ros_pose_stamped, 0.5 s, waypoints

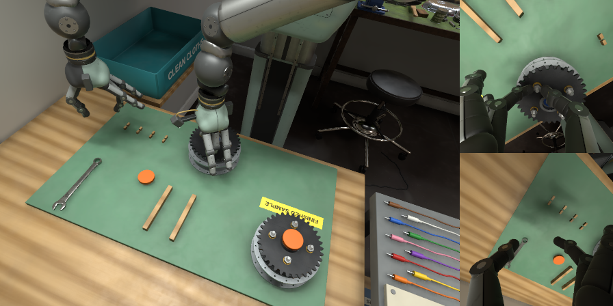R 466 -391 145, -1 0 -100, -64 77 0, 58, tips 0 -39 145, 23 103 129, 0 37 146, -23 101 131. L 429 -95 104, 0 1 -100, -73 -68 -1, 11, tips 0 16 144, 23 -86 141, 0 -12 146, -23 -83 144. Base. Camera 869 66 626, -64 -15 -76, -34 94 10
right_pose: {position: {x: 0.4656, y: -0.3907, z: 0.1447}, orientation: {x: 0.342, y: -0.940, z: -0.002, w: 0.002}}
right_gripper: {position: 0.0580}
right_thumb: {thumb_x: 0.0000, thumb_y: -0.0388, thumb_z: 0.1451}
right_index: {index_x: 0.0230, index_y: 0.1028, index_z: 0.1289}
right_middle: {middle_x: 0.0000, middle_y: 0.0368, middle_z: 0.1464}
right_ring: {ring_x: -0.0230, ring_y: 0.1010, ring_z: 0.1307}
left_pose: {position: {x: 0.4293, y: -0.0954, z: 0.1043}, orientation: {x: -0.918, y: 0.397, z: 0.000, w: 0.003}}
left_gripper: {position: 0.0108}
left_thumb: {thumb_x: 0.0000, thumb_y: 0.0161, thumb_z: 0.1443}
left_index: {index_x: 0.0230, index_y: -0.0857, index_z: 0.1408}
left_middle: {middle_x: 0.0000, middle_y: -0.0124, middle_z: 0.1455}
left_ring: {ring_x: -0.0230, ring_y: -0.0828, ring_z: 0.1438}
base: {forward: 0.0000, left: 0.0000, turn_left: 0.000}

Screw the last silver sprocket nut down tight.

right_pose: {position: {x: 0.4658, y: -0.3900, z: 0.1441}, orientation: {x: 0.335, y: -0.942, z: 0.001, w: 0.003}}
right_gripper: {position: 0.0581}
right_thumb: {thumb_x: 0.0000, thumb_y: -0.0384, thumb_z: 0.1451}
right_index: {index_x: 0.0230, index_y: 0.1022, index_z: 0.1294}
right_middle: {middle_x: 0.0000, middle_y: 0.0364, middle_z: 0.1466}
right_ring: {ring_x: -0.0230, ring_y: 0.1034, ring_z: 0.1291}
left_pose: {position: {x: 0.4274, y: -0.0960, z: 0.1043}, orientation: {x: -0.984, y: -0.179, z: 0.001, w: 0.000}}
left_gripper: {position: 0.0167}
left_thumb: {thumb_x: 0.0000, thumb_y: 0.0181, thumb_z: 0.1443}
left_index: {index_x: 0.0230, index_y: -0.0975, index_z: 0.1340}
left_middle: {middle_x: 0.0000, middle_y: -0.0163, middle_z: 0.1456}
left_ring: {ring_x: -0.0230, ring_y: -0.0964, ring_z: 0.1340}
base: {forward: -0.0008, left: -0.0003, turn_left: 0.000}
